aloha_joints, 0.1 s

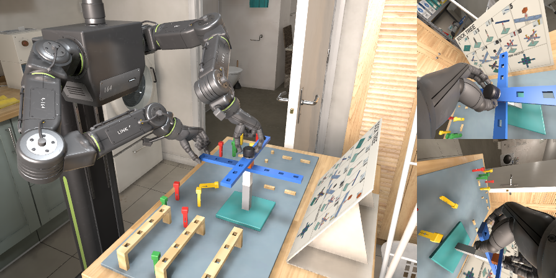R joints 50 47 -76 129 28 -49 -15, 443 -39 1008, 64 0 -77, 0 100 0, 28, tips 12 11 104, 13 67 105, 5 36 62, -8 34 56, -17 33 50. L joints 101 -3 -116 72 73 -81 114, 586 -39 1063, 1 0 -100, -83 -56 0, 32, tips 12 -17 105, 20 -62 105, 5 -62 105, -8 -34 55, -18 -33 50. Torso joints 832. Base. Camera 860 -811 1476, -41 80 -43, 89 45 -2
[1.763, -0.059, -2.027, 1.263, 1.275, -1.409, 1.989, 0.40, 0.012, -0.017, 0.105, 0.020, -0.062, 0.105, 0.005, -0.062, 0.105, -0.008, -0.034, 0.055, -0.018, -0.033, 0.050, 0.871, 0.818, -1.335, 2.255, 0.495, -0.857, -0.262, 0.34, 0.012, 0.011, 0.104, 0.013, 0.067, 0.105, 0.005, 0.036, 0.062, -0.008, 0.034, 0.056, -0.017, 0.033, 0.050, 0.832, 0.000, 0.000, 0.000]

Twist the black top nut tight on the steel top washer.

[1.762, -0.058, -2.027, 1.264, 1.274, -1.406, 1.985, 0.38, 0.012, -0.019, 0.105, 0.020, -0.060, 0.105, 0.005, -0.060, 0.105, -0.008, -0.034, 0.055, -0.018, -0.033, 0.050, 0.871, 0.818, -1.335, 2.255, 0.495, -0.857, -0.262, 0.33, 0.013, 0.013, 0.104, 0.013, 0.065, 0.105, 0.005, 0.036, 0.062, -0.008, 0.034, 0.056, -0.018, 0.033, 0.049, 0.832, 0.000, 0.000, 0.000]
